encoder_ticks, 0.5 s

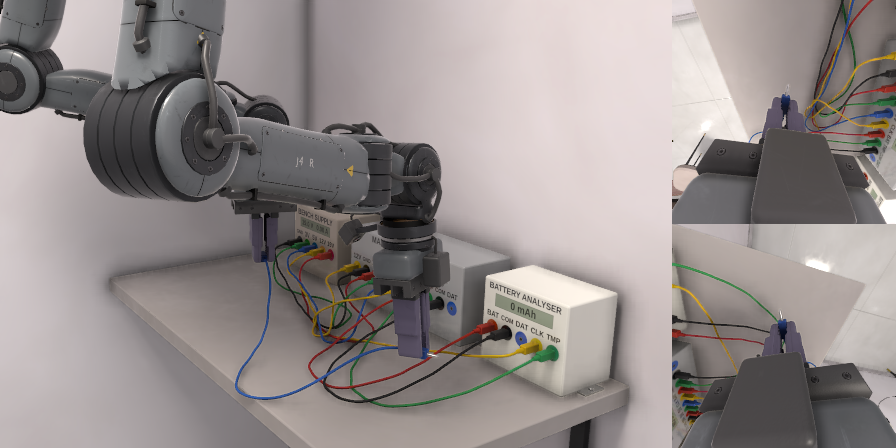R joints -18 13 -23 104 11 -82 76, 299 -193 101, 4 -9 -100, -88 -48 1, 10. L joints -19 18 -32 110 14 -87 96, 269 171 125, 2 10 -99, 96 -27 0, 10. Torso joints 721. Base. Camera -226 -906 476, 49 84 -25, 87 -50 1
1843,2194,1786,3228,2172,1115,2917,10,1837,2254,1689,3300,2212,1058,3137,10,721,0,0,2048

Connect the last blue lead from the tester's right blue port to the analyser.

1948,2146,1856,3129,1946,1137,2653,0,2036,2143,1592,3122,2042,1061,2938,0,721,0,0,2048
